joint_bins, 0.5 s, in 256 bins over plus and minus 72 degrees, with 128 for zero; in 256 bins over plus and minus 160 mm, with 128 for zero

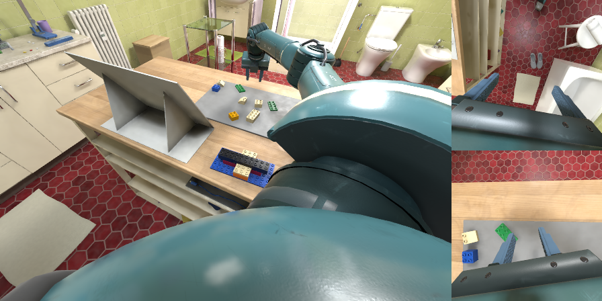R joints 76 62 -71 35 -112 70 35, 502 -722 78, 18 -33 -92, -88 -48 0, 48. L joints 113 16 -98 31 -77 108 -150, 611 238 317, 0 0 -100, -25 97 0, 110. Torso joints 398. Base. Head -48 49. Camera 81 -58 463, 44 -48 -76, -74 -67 0

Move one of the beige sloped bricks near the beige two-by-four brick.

128 128 128 128 128 128 128 111 128 128 128 128 128 128 128 255 128 146 133 128 128 128
